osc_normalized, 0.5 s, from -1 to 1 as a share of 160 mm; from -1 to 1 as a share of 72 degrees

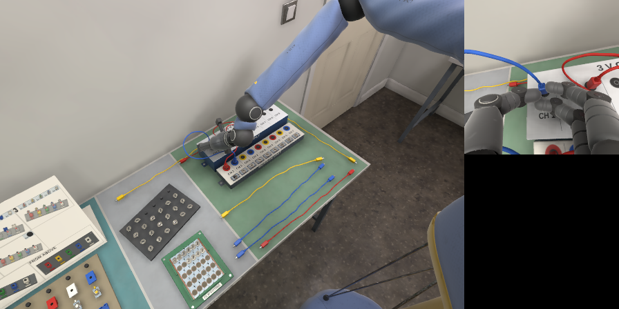R 755 -544 94, 59 -37 -72, -71 -66 -24, 0, tips 0 -12 160, 15 15 162, -15 -1 156. Base. Camera 494 119 921, 15 -60 -79, -98 -20 -4

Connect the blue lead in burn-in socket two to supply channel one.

[-0.002, 0.002, -0.028, 0.048, 0.077, 0.000, 1.00, 0.000, 0.011, -0.023, 0.000, 0.024, 0.034, 0.000, 0.000, 0.000, 0.000, 0.000, 0.000]
